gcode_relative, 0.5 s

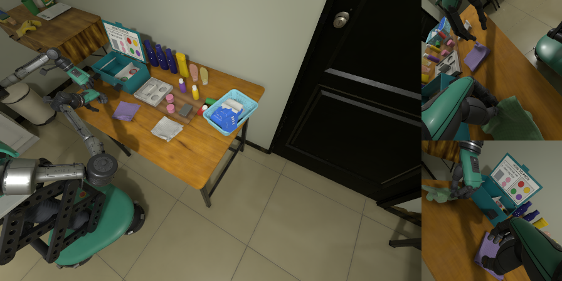R 501 -34 824, 14 5 -99, 93 34 15, 34, tips 15 22 125, 21 71 125, 4 71 125, -13 71 122, -27 73 109. L 570 166 778, 0 20 -98, -2 98 20, 0, tips 15 -40 124, 23 -52 126, 5 -50 124, -12 -47 122, -28 -49 109. Base. Camera 230 -888 1528, 42 30 -86, 48 -87 -7

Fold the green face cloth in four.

T1 G91 G1 X0.0 Y0.0 Z0.0 A0.0 B0.0 C0.0 S33.6
T2 G91 G1 X0.6 Y-48.6 Z-31.7 A7.2 B0.3 C0.0 S0.0
